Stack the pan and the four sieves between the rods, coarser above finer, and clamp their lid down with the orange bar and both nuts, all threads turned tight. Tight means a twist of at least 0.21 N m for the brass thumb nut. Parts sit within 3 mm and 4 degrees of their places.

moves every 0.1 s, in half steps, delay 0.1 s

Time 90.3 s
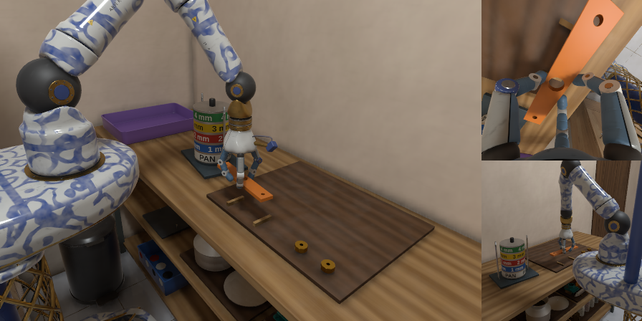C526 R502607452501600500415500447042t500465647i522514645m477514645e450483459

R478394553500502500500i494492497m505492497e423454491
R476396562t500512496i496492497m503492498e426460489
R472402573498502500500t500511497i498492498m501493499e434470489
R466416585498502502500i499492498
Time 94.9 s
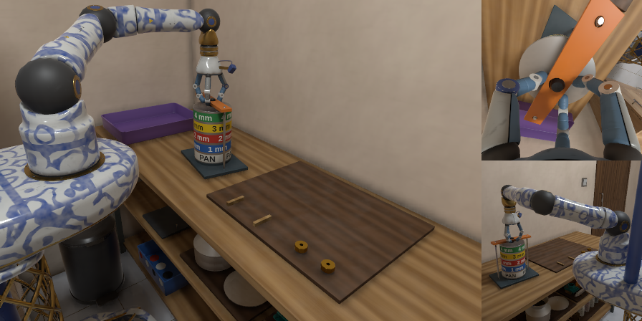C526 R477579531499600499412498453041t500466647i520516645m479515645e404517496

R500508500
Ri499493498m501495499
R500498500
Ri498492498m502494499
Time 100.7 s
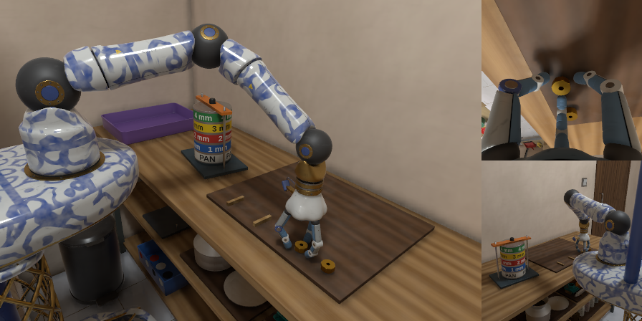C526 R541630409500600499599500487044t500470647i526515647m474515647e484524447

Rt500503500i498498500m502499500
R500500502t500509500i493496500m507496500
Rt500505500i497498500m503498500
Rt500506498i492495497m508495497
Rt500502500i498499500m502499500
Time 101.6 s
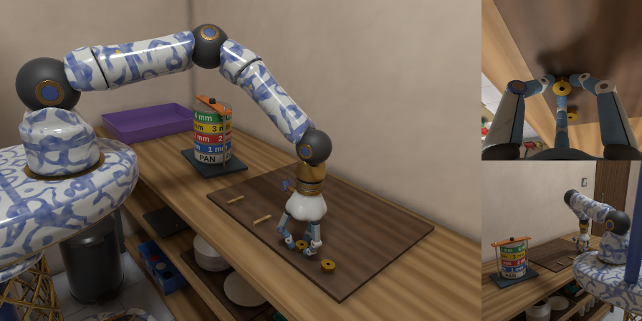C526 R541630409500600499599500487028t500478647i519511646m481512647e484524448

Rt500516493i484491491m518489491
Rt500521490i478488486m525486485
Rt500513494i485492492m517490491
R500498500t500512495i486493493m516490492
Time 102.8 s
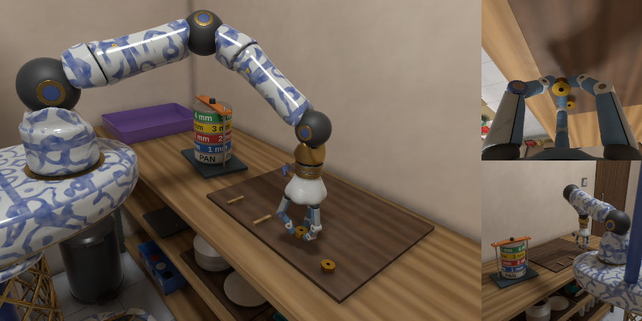C526 R540620411500600499599500487024t500480646i516509645m482511646e481517449

hold
R500498500
R498498502500498500500
R494492511500492500500
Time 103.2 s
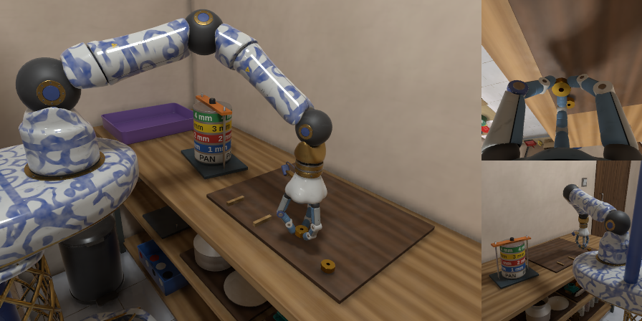C526 R540620411500600499599500487023t500481646i516509645m482511646e481517449

R490484520500484500500
R481472539500472500500
R471462557500462500500e461456537
R462450573498448500500e446444544
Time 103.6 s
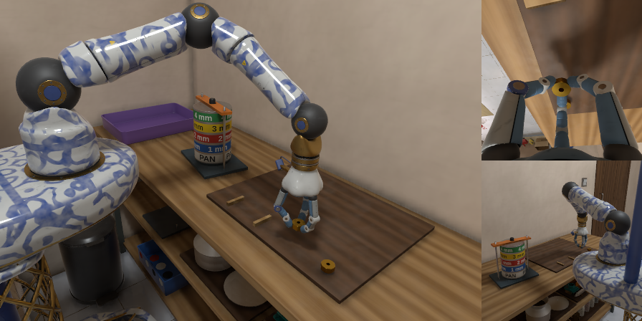C526 R538617415500600500600500500023t500481646i516509645m482511646e478512452

R457442587498438500500e435436542
R452436596500432502500e428434537
R451434598500430502500
R451434598498430502500
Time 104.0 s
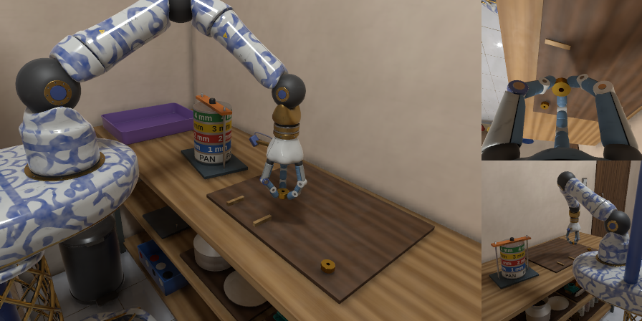C526 R528605433502600499590499543023t500481645i516509645m482511646e465499461

R451436598498430502500
R451436600498430502500
R451434600500430502500e429454504
R451434598500430502500
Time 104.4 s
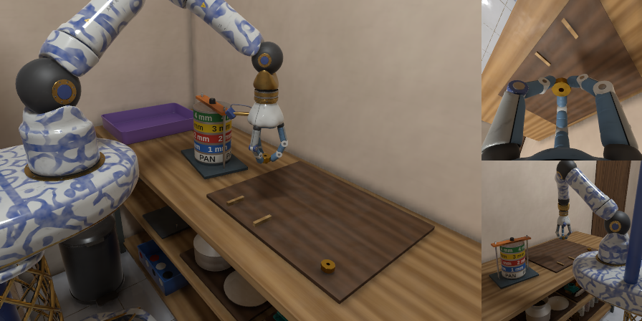C526 R517591455502600499556499583023t500481645i516509645m482511646e448485464

R451436598500430502500i479491489m524486486
R449440600500430502500
R448446603498430502500
R448450605498430500500e462486502
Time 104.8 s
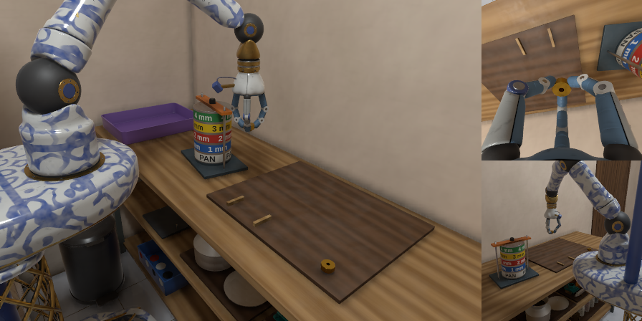C526 R506577476502600501506499600023t500481645i516510645m482512646e435477463

R447456609500430502500e467492507
R445464609500432502500e477498509
R445472609500432502500e482506514
R443478612500430502500e488514521
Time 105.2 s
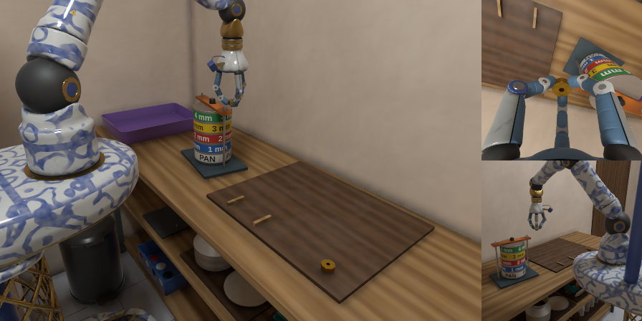C526 R495567499501600501454500589023t500481645i516510645m482512646e427475464

R444486614500430502500e492520528
R444494614500430502500e497528535
R442500614500430502500t500516492i478491487m524485485e500534539
R445504609500434502500e502542540
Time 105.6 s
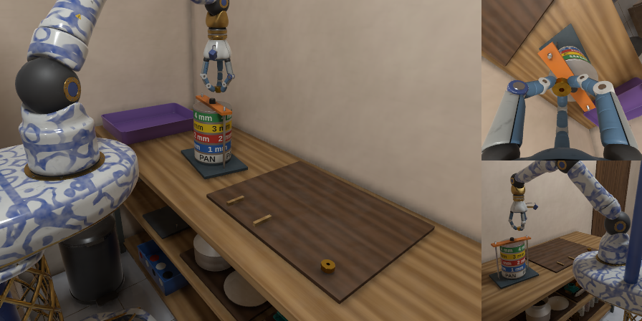C526 R482564524500600500415499553023t500481645i516510645m482512646e425479470

R447506601502438502500e505548542
R456506585502446502500e505546536
R467504566502458500500
R479502545502472500500
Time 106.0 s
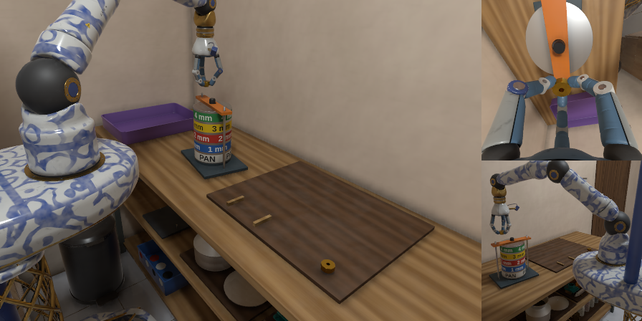C526 R471565545498600500400498509023t500481645i516510645m482512646e426490479

R487502525500484500500
R496500511
R498500502
R500500500502500502500
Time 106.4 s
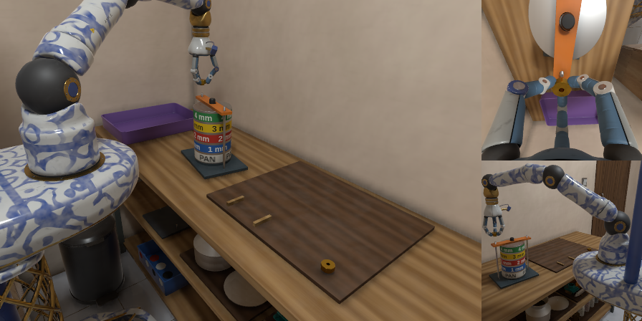C526 R468565552499600500400499494023t500481645i516510645m482512646e427495483

hold
hold
hold
R500504498
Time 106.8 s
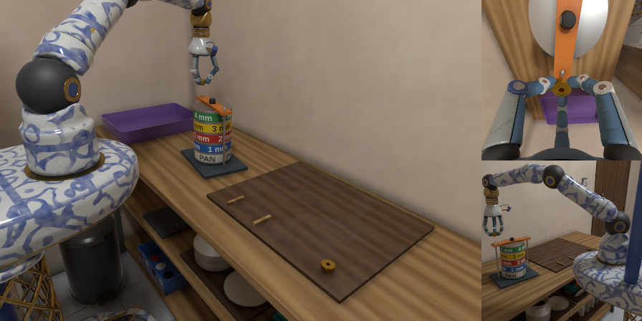C526 R468565552498600501400498494023t500481645i516510645m482512646e427494483

R500508498
R500510498
R502510500
R502510500
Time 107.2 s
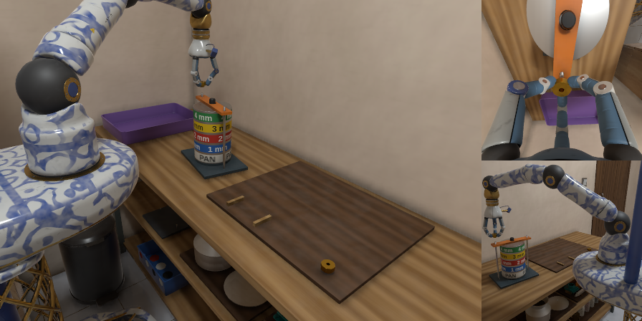C526 R468567552498600501400498494023t500481645i516510645m482512646e427494483

R500510500i478492488m524486485
R500510498
R500510498
R500510500
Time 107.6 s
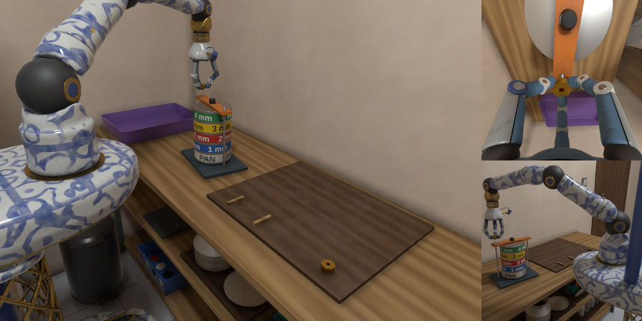C526 R468570552498600501400498494023t500481645i516510645m482512646e427495483

R500510500
R500512500
R500510498
R500510498
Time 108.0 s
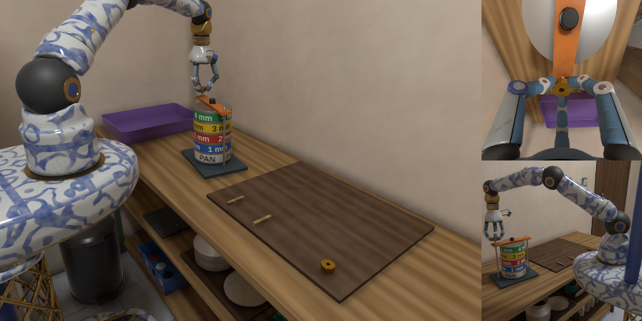C526 R468572552498600501400498494023t500481645i516510645m482512646e427495483

R500508500
R502510500
R502508500
R500504498
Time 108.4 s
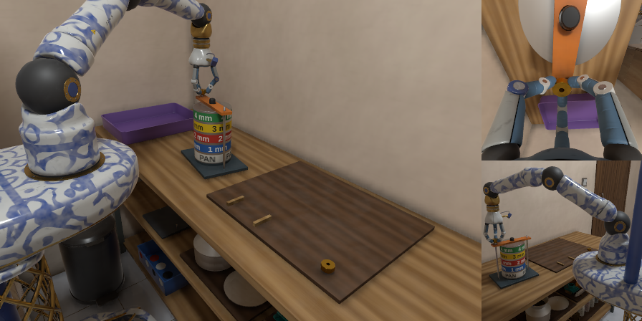C526 R468574552498600501400498494023t500481645i515510645m481512646e427496484

hold
R502500500
hold
hold
R502500498500530500500
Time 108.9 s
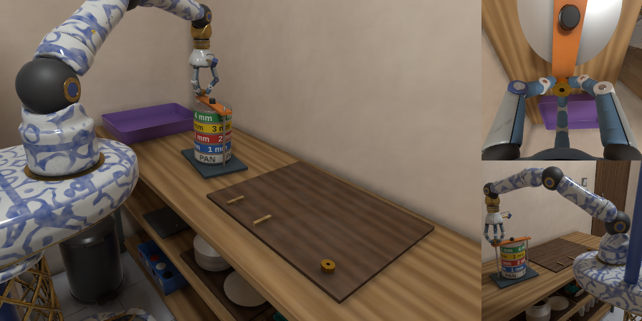C526 R468575552498600501400498494023t500482645i515511645m481512646e427496484

R500500498500576500500t500515493m525486485
R500500498500606500500
R500500498500616500500e476508513
R500500498500616500500
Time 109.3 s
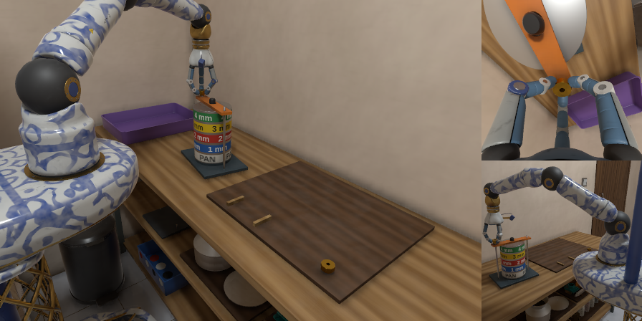C526 R468575552498600502414498550023t500482645i516511645m482513646e425496484

R500500500500616502500
R500500500500616502500
R500500500500616502500e482514512
R500500500500614502500t500514493m524484484
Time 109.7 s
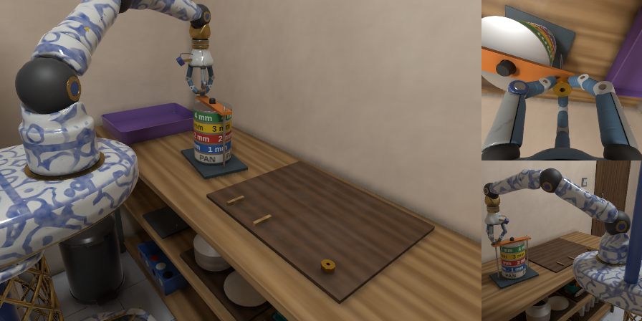C526 R467575552498600502483498599023t500482645i516510646m482513646e421498487

R500500500500614500500
R502498500500616500500i476492486
R502498500500616502500
R502498500500616502500e488518511
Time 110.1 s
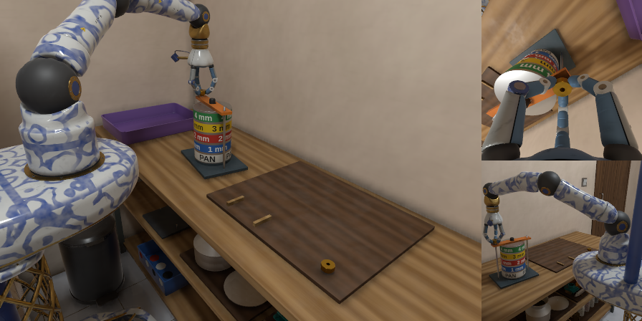C526 R467575552499600501564500577023t500482645i517510646m483513645e418501489

R502498500500614502500
R502498500500614500500
R502498500502616500500
R502498498502616500500e486514509
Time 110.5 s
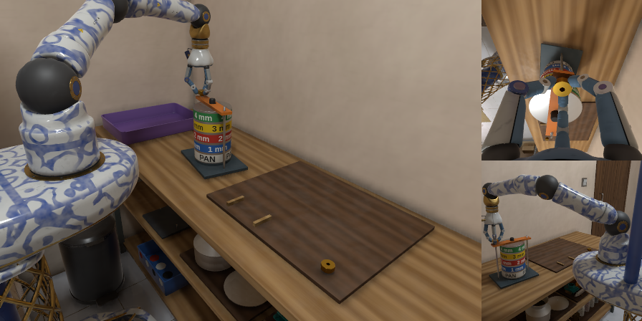C526 R467575553499600501600501501023t500482645i517510646m483513645e416504491

R502498498500614502500
R502498498500614502500
R502498498500616500500
R501498496500616500500i475494486m523484485e487516507
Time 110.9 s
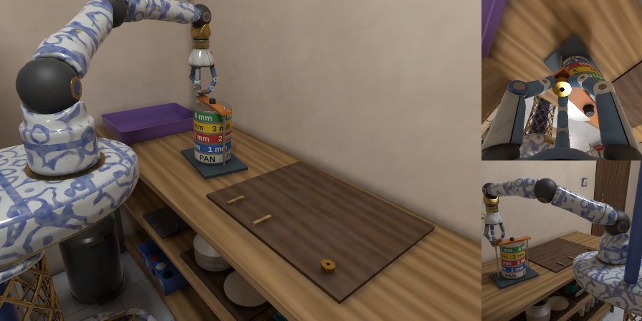C526 R468575553498600501566502425023t500481646i517510645m483512645e414507492

R501498496502616500500t501514493i477492487m522485486
R499498496500616500500t500507497i488497495m511492494
R499498496500614502500t500501500i501500500m501501500
R500500498500584500500t500499500i501501500m500501500
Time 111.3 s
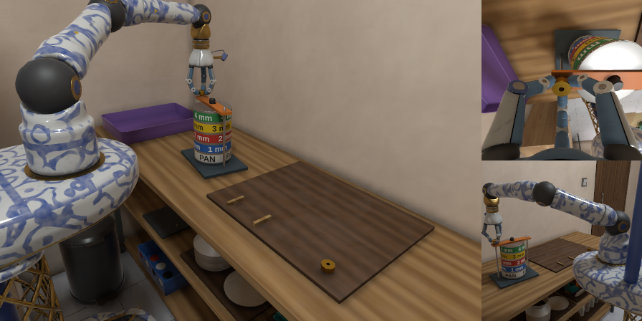C526 R468575553498600501485501401024t500480646i517509645m482512645e412510494

R498500498500538500500i501502500m499501500
R498500498500510500500t500499499i501502500m498501500
Rt500498499i502502500m497501500
R500498500t500497500i502502500
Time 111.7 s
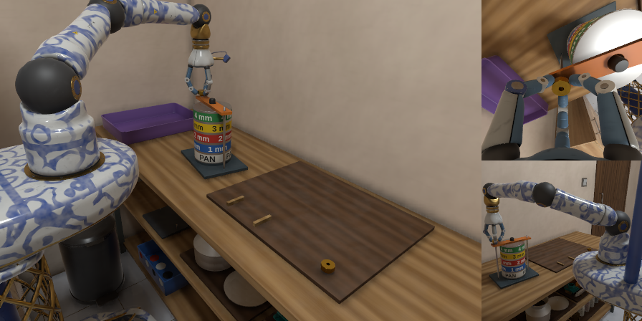C526 R468575552498600501458500409030t500478646i520511646m481514646e412511494

Rt500498500m499500500
R502500500500468500500t500498500i502501500e498502498
R502500500500420500500t500498500i502501500m499500500
R500500500500390500500t500498501m498500501
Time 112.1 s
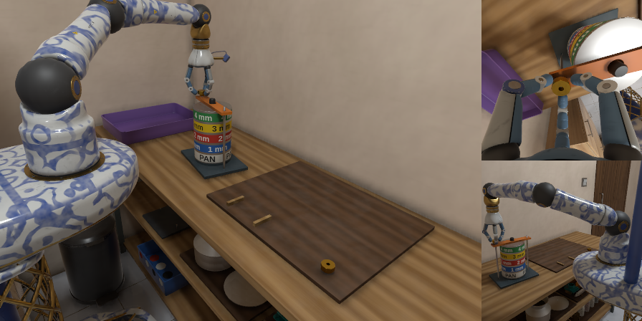C526 R468575552498600501475500403034t500475646i522513646m479514646e412511494

R500498500500382498500t500498501e505488497
R500498500500382498500i501501501m498500501
R500498500500382500500
R502500498498380500500
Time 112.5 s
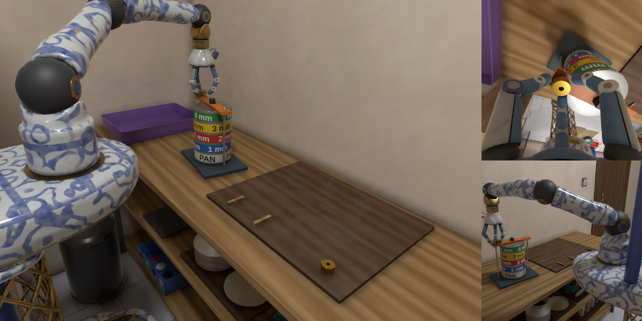C526 R468575553499600501558502419038t500473647i523513646m477514647e413508493

R502500500500382498500e507490494
R500498500500382498500
R500500498500382500500
R500500500500382500500
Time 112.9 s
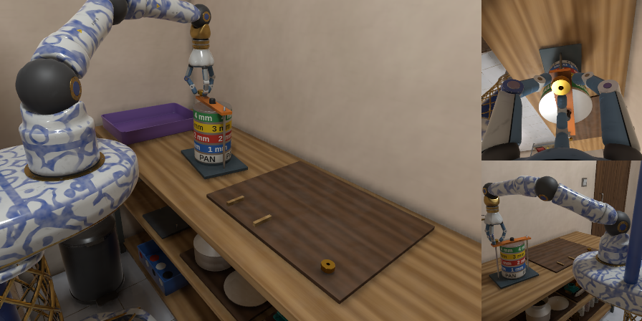C526 R468575553499600501600501495038t500473647i524514647m477514647e415505491

R500500500498382498500e509490496
R500498500498380498500
R502498500500382500500
R502498500500382500500e513490491
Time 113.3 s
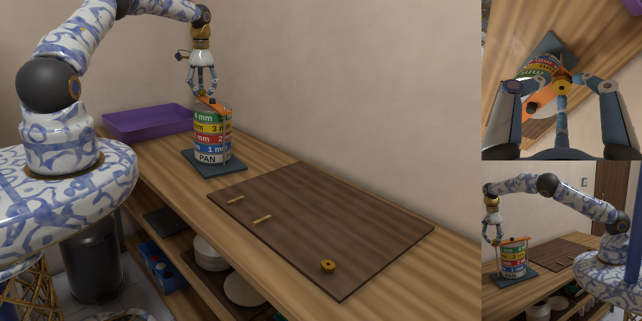C526 R468575553499600501567500575038t500473647i524514647m477514647e418502490

R500500500500382498500
R500500500500382498500
R500500498498382500500
R500498498498382500500e515492493
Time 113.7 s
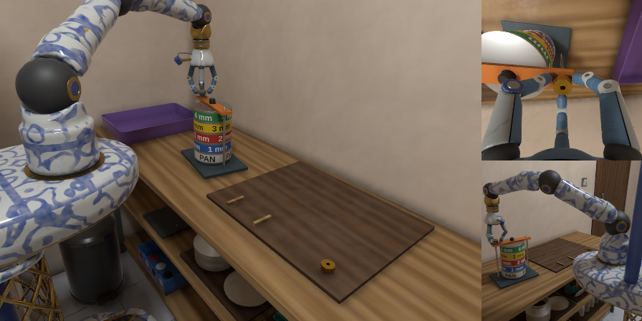C526 R468575553499600501484499599038t500473647i524514647m477514647e421499488

R500500500500380498500
R500500500500380498500
R500500500500382500500t500501500i499499500m500499500
R502500500500382500500t500505500i495497500m504497500e515496493
